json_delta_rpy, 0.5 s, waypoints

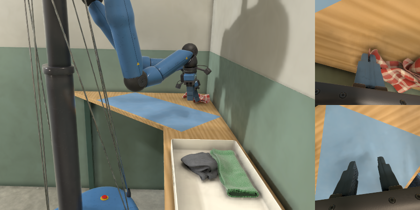R 479 -118 920, 12 3 -99, -64 -76 -10, 39. L 668 110 831, 38 -7 -92, 20 98 0, 2. Base. Camera -202 -1193 1241, 40 87 -28, 91 -42 2

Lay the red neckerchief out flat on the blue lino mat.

{"right": {"position": {"x": 4.2, "y": 19.4, "z": -3.3}, "rotation": {"roll": -0.1, "pitch": 0.7, "yaw": 1.0}}, "left": {"position": {"x": -163.3, "y": 21.6, "z": 10.3}, "rotation": {"roll": 2.0, "pitch": 8.4, "yaw": -6.7}, "grip": 0.06}, "base": {"forward": 0.0, "left": -0.1, "turn_left": 0.0}}
